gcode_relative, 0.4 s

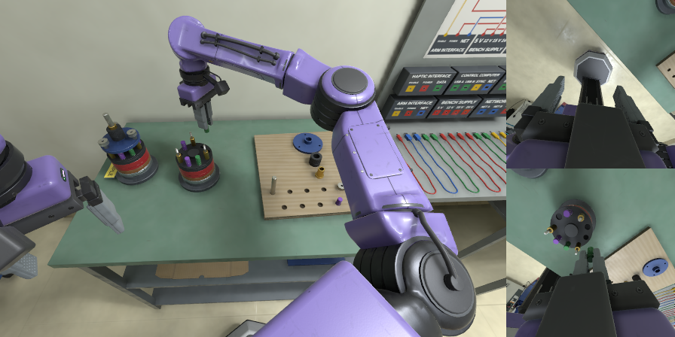R 613 -221 210, -1 0 -100, 45 -89 -1, 13. L 349 85 306, 0 0 -100, 0 -100 0, 94. Base. Head -34 49. Camera 115 -44 591, 55 -37 -75, -57 -83 0

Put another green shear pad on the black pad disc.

T1 G91 G1 X8.7 Y6.8 Z-45.4 A0.0 B0.0 C0.0 S6.7
